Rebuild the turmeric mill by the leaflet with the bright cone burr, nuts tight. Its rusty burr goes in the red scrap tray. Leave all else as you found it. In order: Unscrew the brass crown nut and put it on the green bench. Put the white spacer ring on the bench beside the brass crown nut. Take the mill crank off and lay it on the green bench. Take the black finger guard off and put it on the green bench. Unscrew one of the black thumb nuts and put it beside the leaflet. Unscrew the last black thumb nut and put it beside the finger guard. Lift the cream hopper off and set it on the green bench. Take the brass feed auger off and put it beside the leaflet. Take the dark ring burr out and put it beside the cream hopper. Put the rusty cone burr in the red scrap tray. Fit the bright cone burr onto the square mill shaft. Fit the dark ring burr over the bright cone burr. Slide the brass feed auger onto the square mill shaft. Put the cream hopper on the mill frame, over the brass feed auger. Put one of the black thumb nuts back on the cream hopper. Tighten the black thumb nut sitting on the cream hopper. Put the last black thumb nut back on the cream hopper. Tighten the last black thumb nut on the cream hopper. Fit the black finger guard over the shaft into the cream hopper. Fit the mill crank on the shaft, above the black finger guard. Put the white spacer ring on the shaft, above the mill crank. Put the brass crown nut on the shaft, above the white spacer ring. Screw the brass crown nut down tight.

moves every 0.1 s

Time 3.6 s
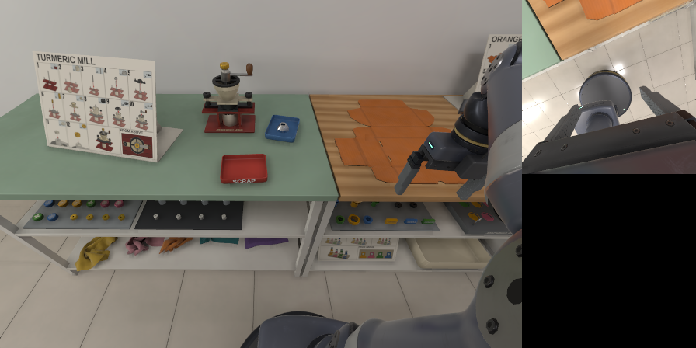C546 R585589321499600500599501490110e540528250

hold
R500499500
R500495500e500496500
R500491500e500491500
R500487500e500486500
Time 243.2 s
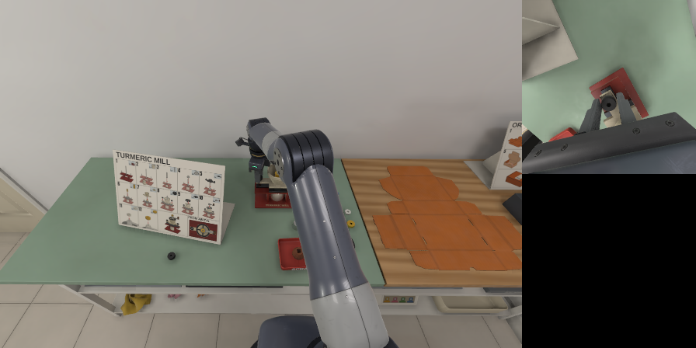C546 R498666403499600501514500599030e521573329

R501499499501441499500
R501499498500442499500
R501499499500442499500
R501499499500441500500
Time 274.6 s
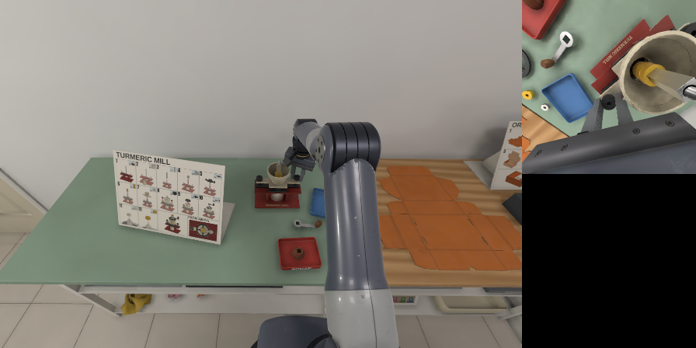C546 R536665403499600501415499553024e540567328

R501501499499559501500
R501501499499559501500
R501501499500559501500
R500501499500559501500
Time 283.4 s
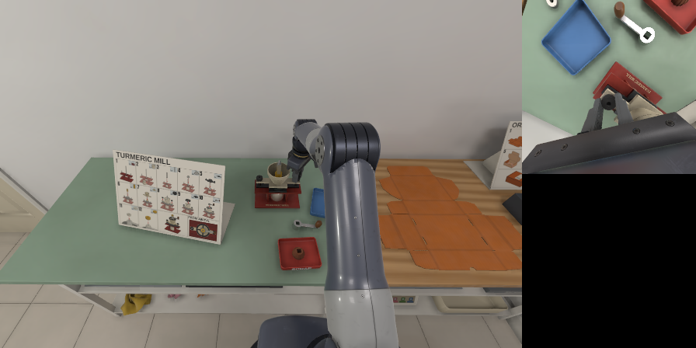C546 R536666403499600500431499427024e540567329

R501499499500555501500
R501499499500534501500
R501499499500511501500
hold
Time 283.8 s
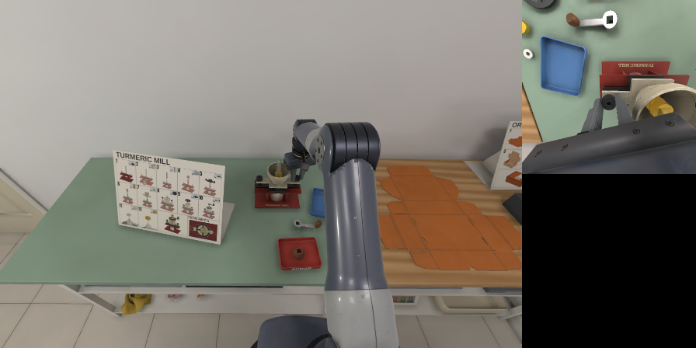C546 R536666403499600501404499472024e540567328

hold
R501499499500500501510
R501499499500500501506
hold
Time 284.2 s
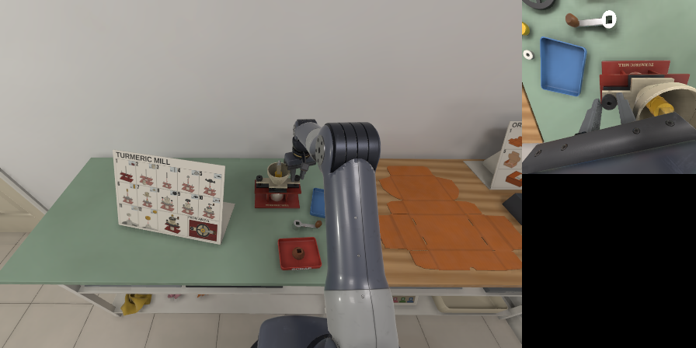C546 R536666403499600501404499472032e540567328

hold
R501499499500495500500
R501499499500475500500
R501499499500453500500
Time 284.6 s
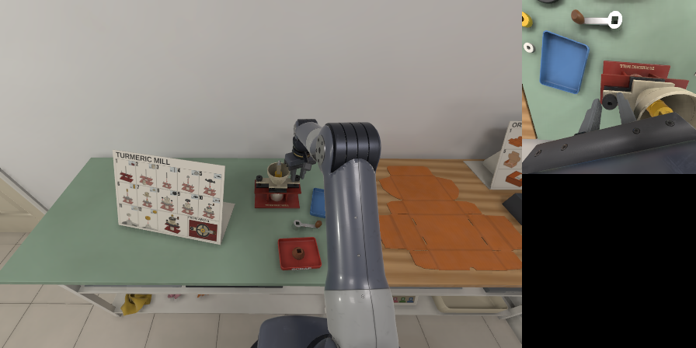C546 R536666403498600500410499457030e540567328

R501499499501443499500
R501499499501442499500
R500499499501442500500
R500500499500442500500
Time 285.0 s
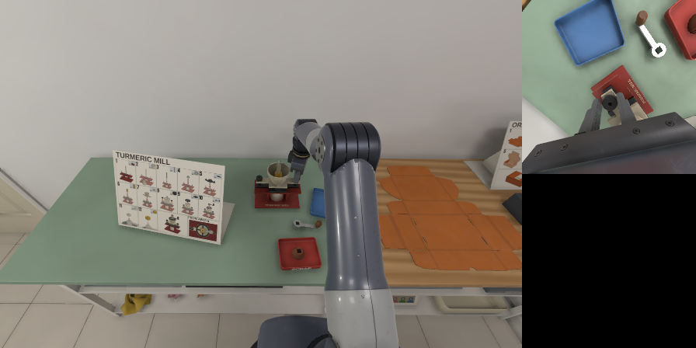C546 R536666403499600501476500403030e540567328

R501499499500442500500
R500499499501442500500
R501499499501441500500
R500499499501441499500
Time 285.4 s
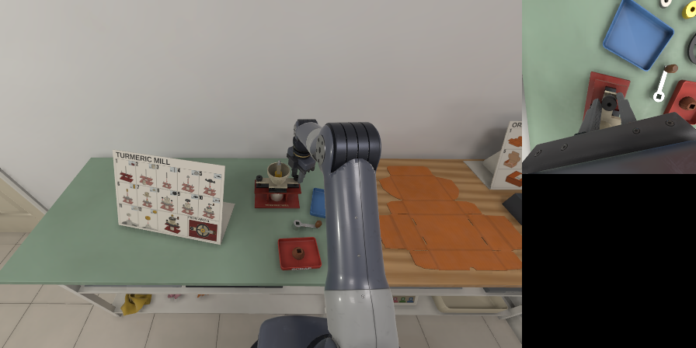C546 R536666403498600501560501420030e540567328

R501499499501441499500
R500499499500442499500
R501499499500442500500
R500500499500441500500
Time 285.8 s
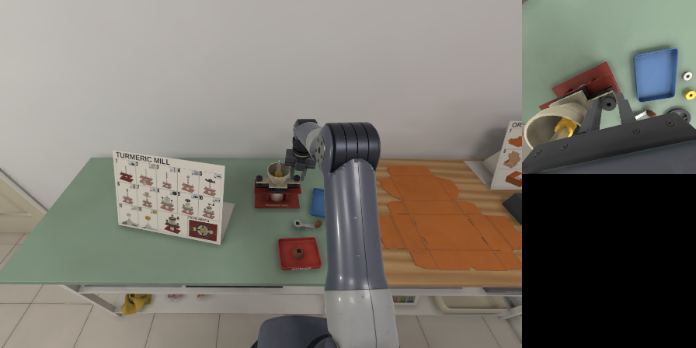C546 R536666403499600500600501497030e540567328

R501499499501442500500
R500499499501442499500
R501499499501442499500
R500499499500442500500
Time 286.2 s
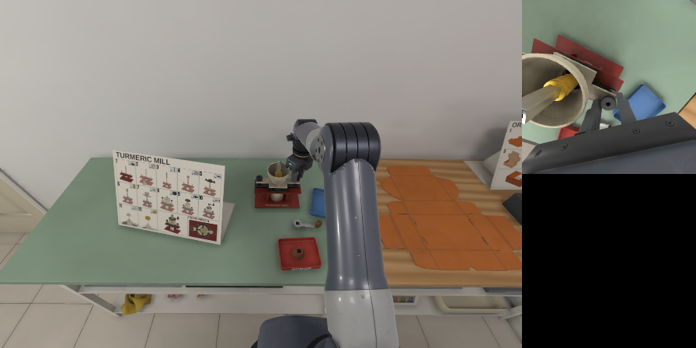C546 R536666403499600501566500575030e540567328

R501499499500441500500
R501500499501442499500
R501500499501441499500
R500499499501442500500
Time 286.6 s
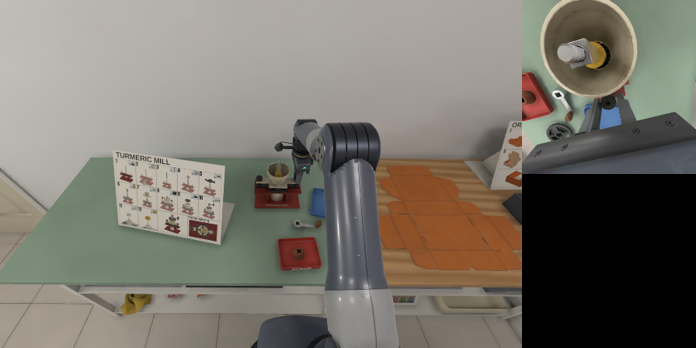C546 R536666403499600500482499598030e540567329

R500499499501442500500
R501499499501441499500
R500499499501441499500
R500499499500445500480
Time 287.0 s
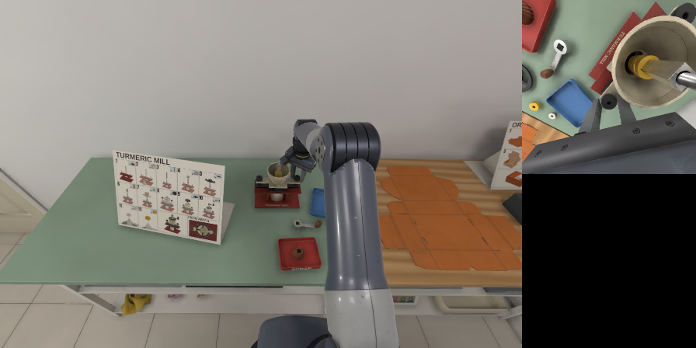C546 R536666403499600501413499549030e540567328

R500499499500466500500
R501499499500488500500
hold
R501499499500504500500
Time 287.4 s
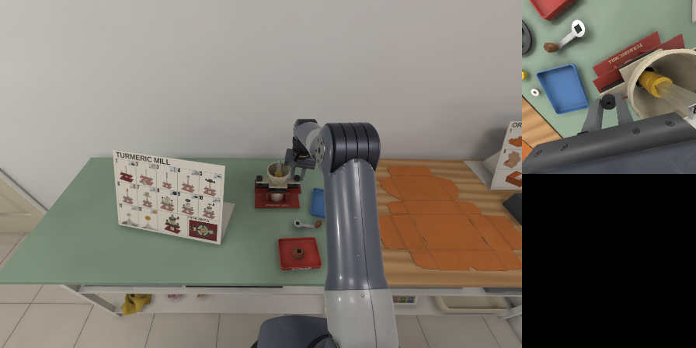C546 R536666403499600500402499520024e540567329

R501499499500525500500
R501499499500547500500
R501499499500557500500
R500499499500558501500
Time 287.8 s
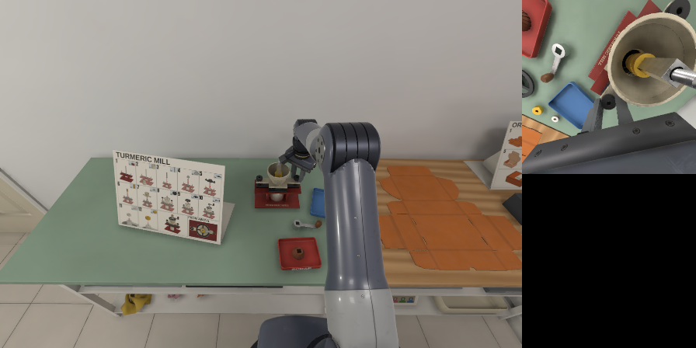C546 R536666403499600501430499571024e540567328

R500499499499558501500
R500499499499559501500
R500499499500559501500
R500499500500558501500
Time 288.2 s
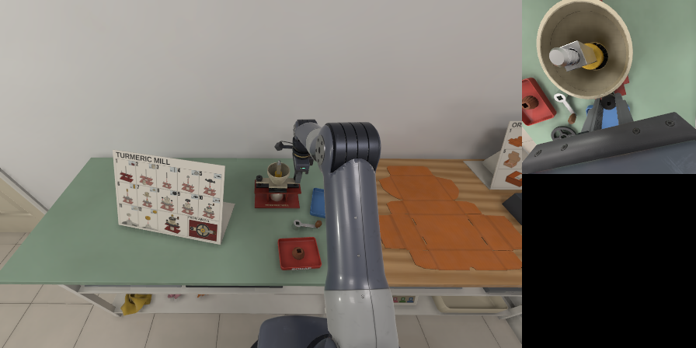C546 R536666403499600501511499599024e540567328

R500499500499558501500
R500499500499559501500
R500499500500560501500
R500499500500559501500
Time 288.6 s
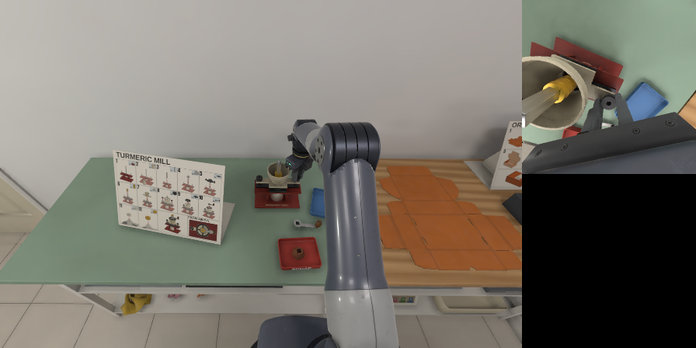C546 R536666402499600500584500554024e540567329

R500499501500559501500
R501499501500558501500
R501499501500558501500
R501499501500559501500
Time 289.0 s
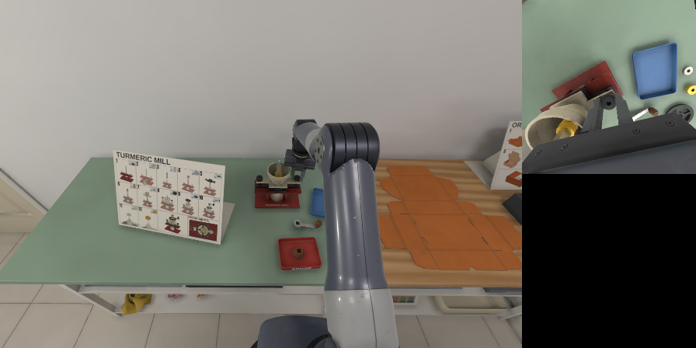C546 R536666402499600500595501469024e540567329

R501499501501559501500
R502499501501559501500
R502499501501558501500
R502499500500558501500
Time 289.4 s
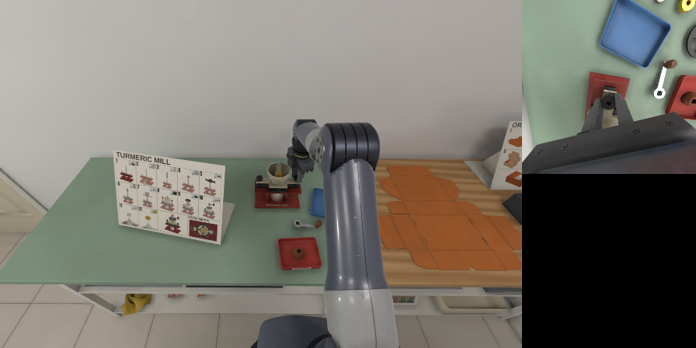C546 R536666403499600500535500406024e540567329

R502499500500559500500
R502499500500559500500
R502499500500558500500
R502499499500559500500
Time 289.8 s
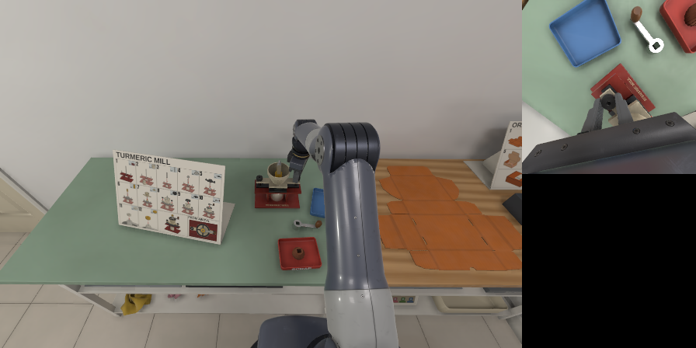C546 R536666403499600500449500414024e540567329

R502499499500558501500
R502499499500555501500
R502499499500535501500
hold
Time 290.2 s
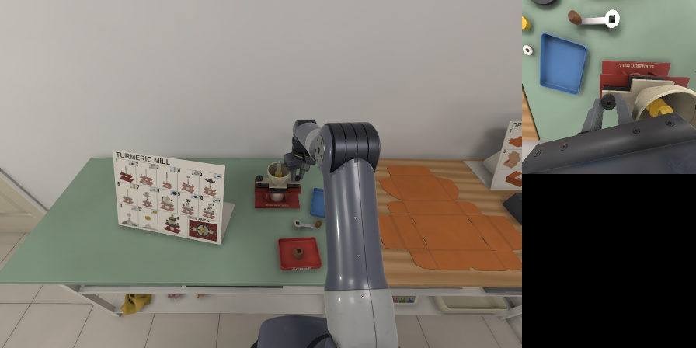C546 R536666403499600501405499470024e540567328

hold
hold
R501499499500500501510
R501499499500500501506
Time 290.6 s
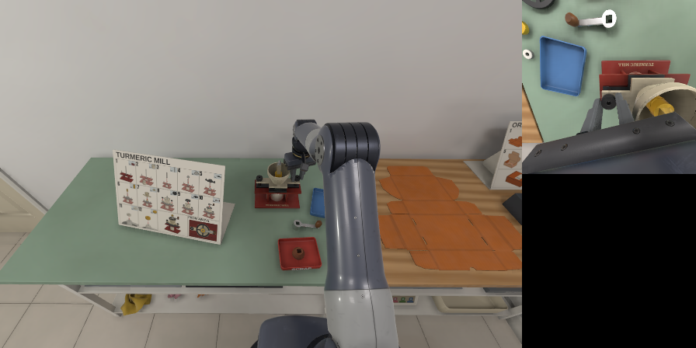C546 R536666403499600501404499472030e540567328

hold
hold
R501499499500486500500
R501499499500463500500
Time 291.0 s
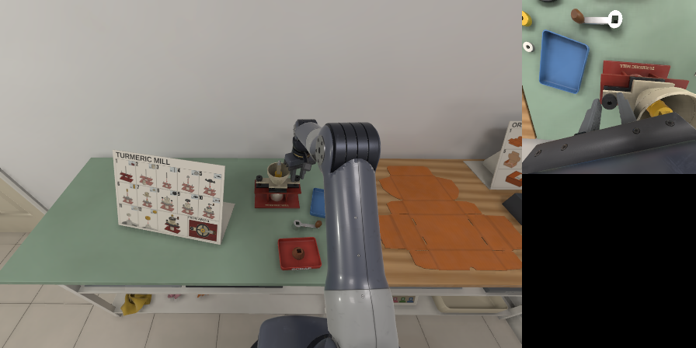C546 R536666403499600501410499456030e540567328

R501499498500447499500
R501500498501443499500
R501499499501442500500
R501499499500441500500
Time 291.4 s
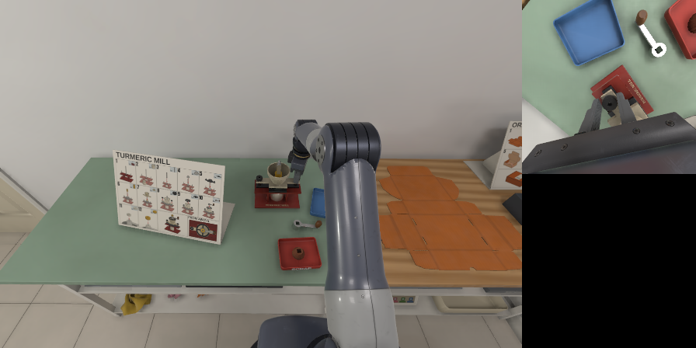C546 R536666403499600501476500403030e540567328

R500499499500442500500
R500499499501442500500
R501499499501442500500
R501499499501442499500
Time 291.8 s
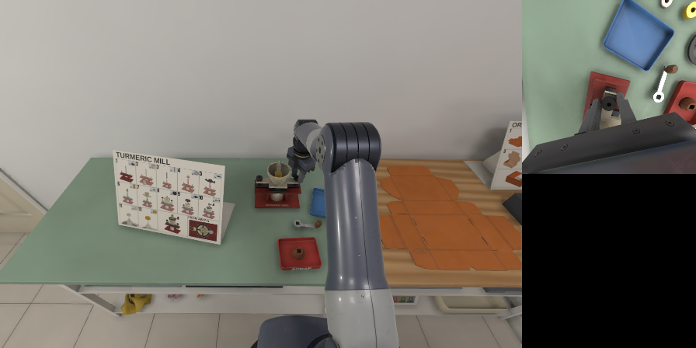C546 R536666403498600501560501420030e540567328

R500500499500441499500
R500499499500441499500
R501499499501442500500
R501499499501442500500
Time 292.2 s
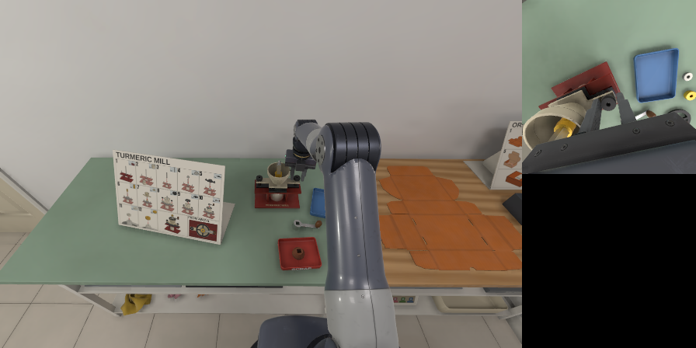C546 R536666403498600501600502497030e540567328

R501499499500442500500
R500499499500442499500
R500499499501442499500
R500499499501441500500
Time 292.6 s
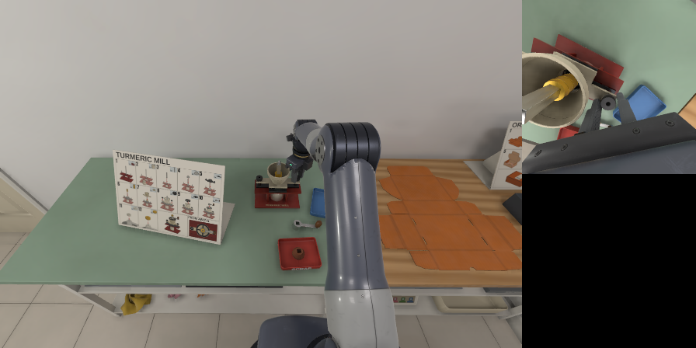C546 R536666403499600501565500576030e540567328

R501499499500442500500
R501500499500442499500
R501500499501442499500
R500499499501442500500
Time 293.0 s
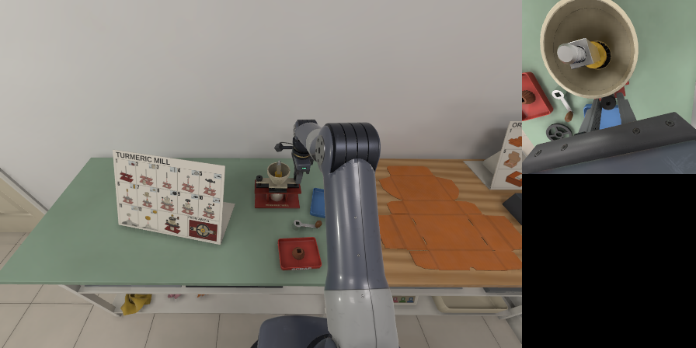C546 R536666403499600500493500600030e540567329

R500498499501442500500
R501499499501441500500
R501499499501441499500
R500499499501442499500
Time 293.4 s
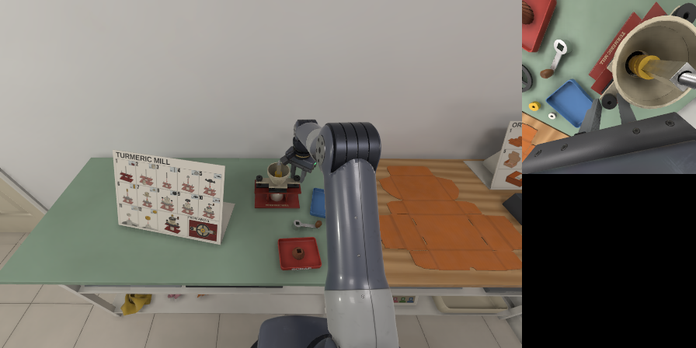C546 R536666403499600501412499548030e540567328

R499499499500455500480
R500499499500478500500
hold
hold
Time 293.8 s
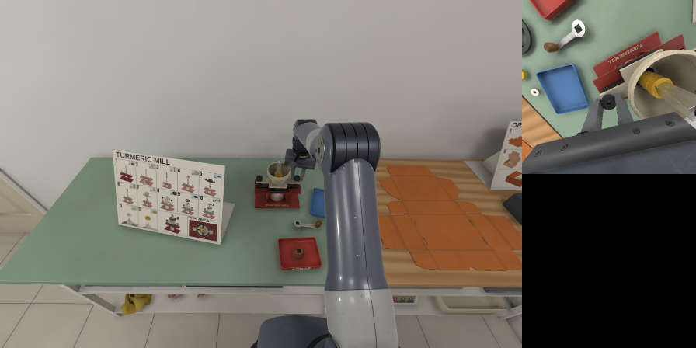C546 R536666403499600500402499519024e540567328

R501500499500514500500
R501500499500537500500
R501500499500553501500
R501500499499558501500
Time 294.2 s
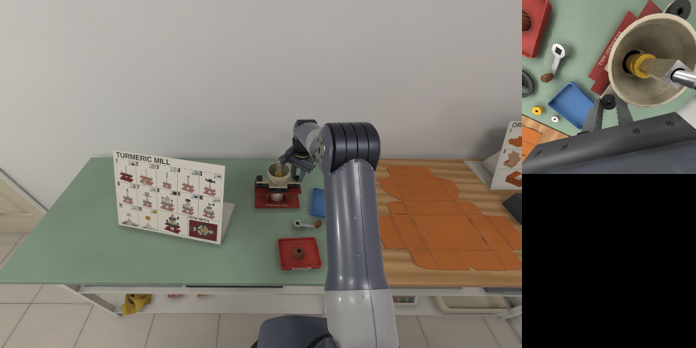C546 R536666403499600501422499563024e540567328

R501500499499559501500
R501500499500558501500
R500500499500558501500
R500500499499558501500
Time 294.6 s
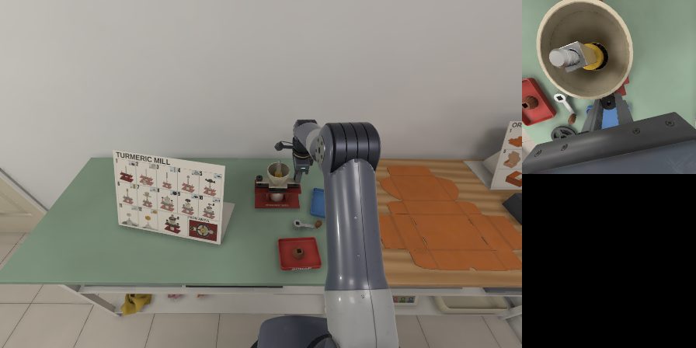C546 R536666403499600501511500599024e540567328

R500500500499558501500
R500500500500558501500
R501500500500560501500
R501500500500559501500
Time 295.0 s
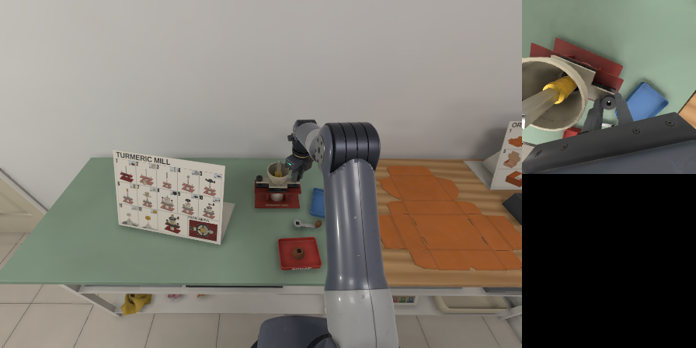C546 R536666403499600501584500554024e540567329

R501499500500558501500
R501500500500559501500
R501500500500559502500
R501500500500559502500
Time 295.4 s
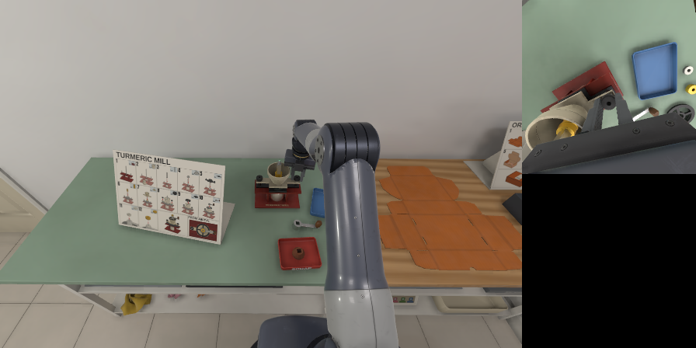C546 R536666403499600500595501468024e540567329

R501499500500558501500
R501499500500558501500
R501499500500559501500
R502499500500559501500
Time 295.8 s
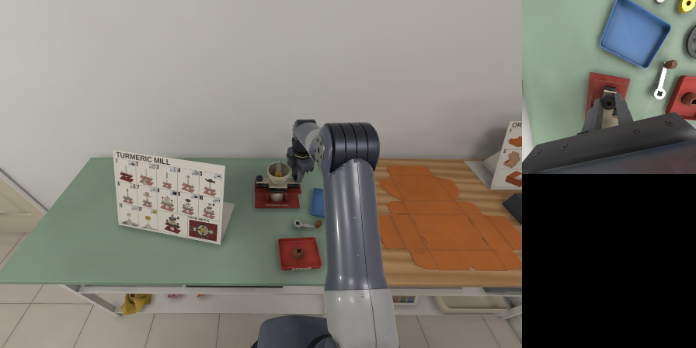C546 R536666403499600500535500406024e540567329

R502499500500559501500
R502499500500558501500
R502499500500559501500
R502500500500559501500
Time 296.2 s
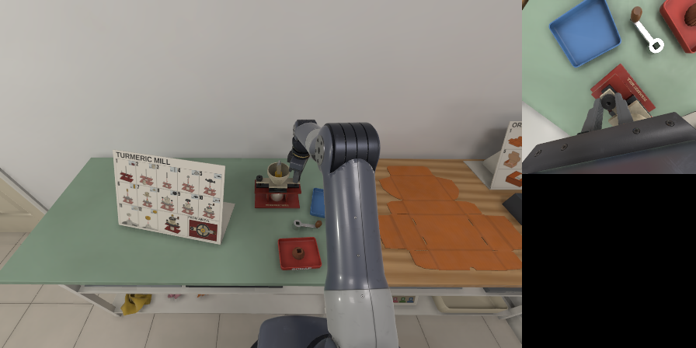C546 R536666403499600500449500414024e540567329

R502499499500558501500
R502499499499558501500
R502499499499545501500
R501499499500522500500
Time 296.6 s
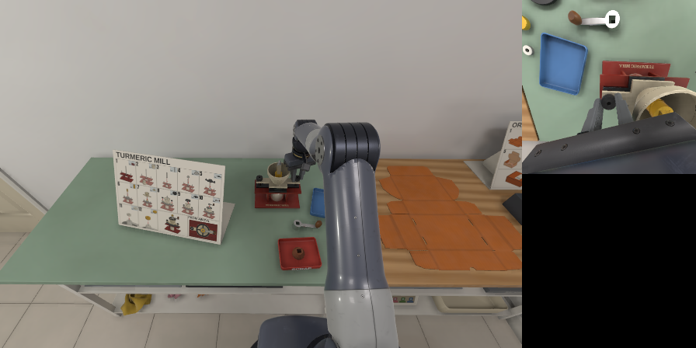C546 R536666403499600501405499470024e540567329

hold
hold
R501499499500500500510
R501499499500500500506
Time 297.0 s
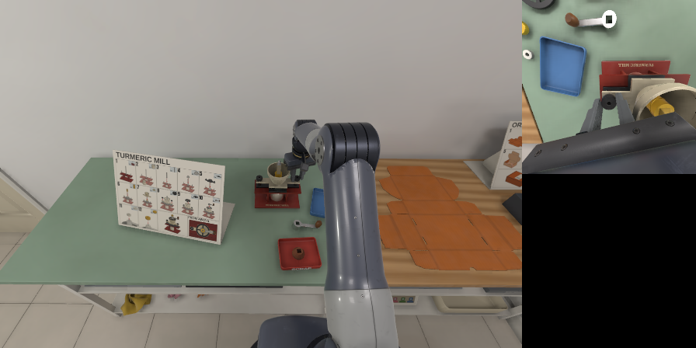C546 R536666403499600500404499472030e540567329

hold
hold
R501499499500496500500
R501499499500476500500
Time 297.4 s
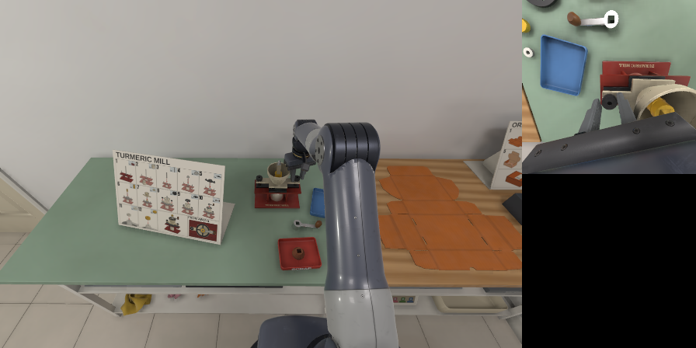C546 R536666403499600500406499465030e540567329

R501500499500454500500
R501500499501445500500
R501499499501443500500
R501498499500443500500
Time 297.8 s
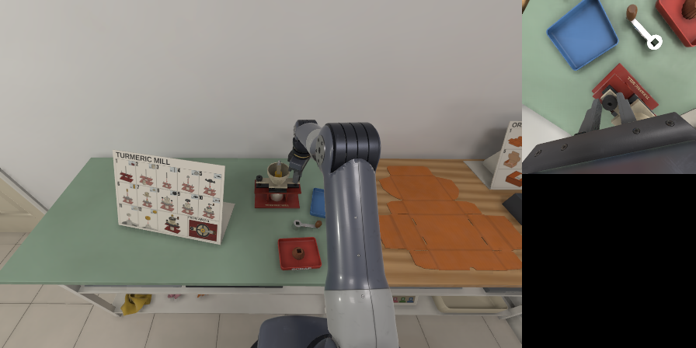C546 R536666403499600500462500408030e540567329

R500499499500443500500
R500500499501443500500
R501499499501443500500
R501499499501443499500
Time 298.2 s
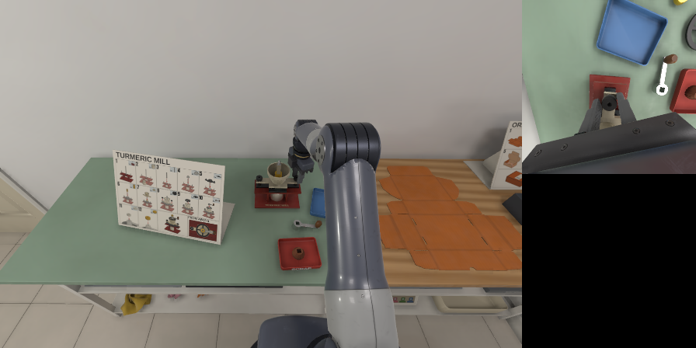C546 R536666403498600501547501412030e540568329

R501499499501444499500
R500499499500444500500
R500499499500444500500
R501500499501443499500
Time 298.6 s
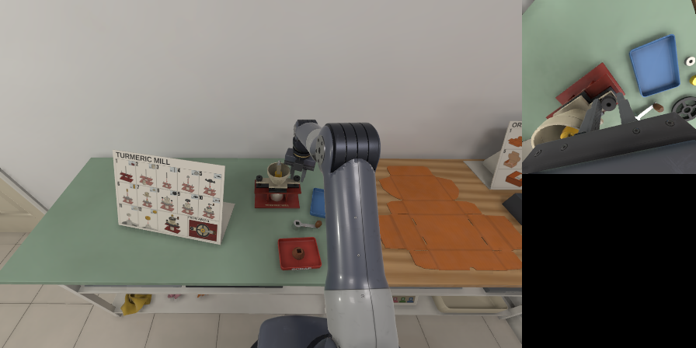C546 R536666403498600500597502478030e540568329

R501499499501444499500
R500499499500443500500
R500499499500444500500
R501499499501443500500
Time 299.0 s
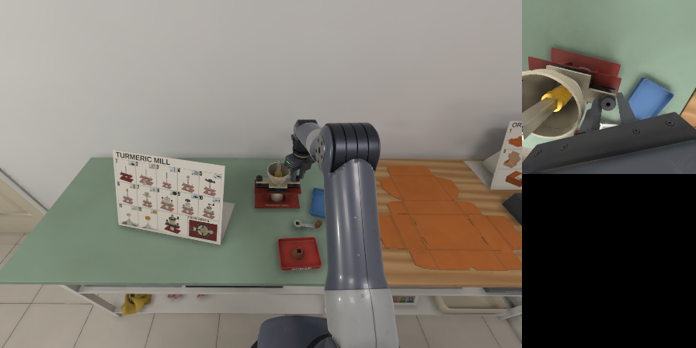C546 R536666403498600500587501550030e540568329

R501499499501443499500
R500499499501444499500
R499499499500447500480
R500499499500467500500
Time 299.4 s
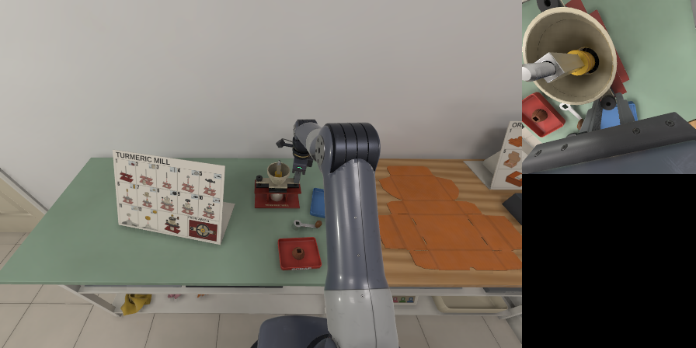C546 R536666403498600500514500599025e540568329

hold
hold
R501500500501504500500
R501500500501523500500
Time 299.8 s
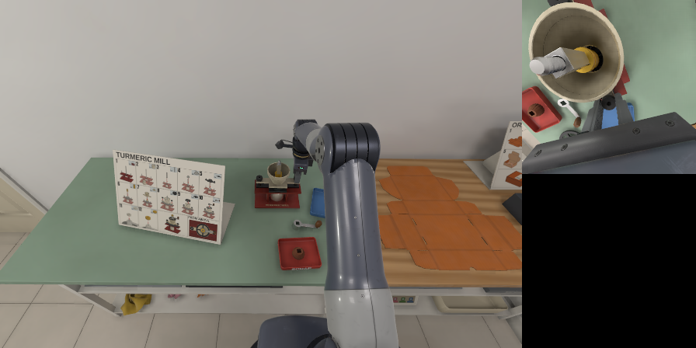C546 R536666403498600500516500599024e540568329

R501500500500543500500
R501500500500552500500
R501500500500553500500
R501500500500554500500
